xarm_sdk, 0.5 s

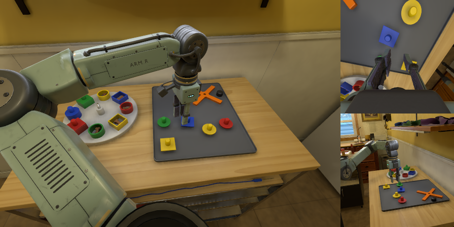R 599 -99 959, 0 1 -100, -98 -22 0, 32. Base. Head -7 45. Camera 236 -10 1347, 70 -9 -71, -13 -99 0
arm.set_servo_cartesian([598.9, -98.7, 959.3, -179.9, 0.5, -77.3])
arm.set_gripper_position(228)
base.move(0.0, 0.0, 0.0)
head.move(-7.2, 45.4)

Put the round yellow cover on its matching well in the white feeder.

arm.set_servo_cartesian([587.0, -204.3, 936.6, -180.0, 0.1, -77.3])
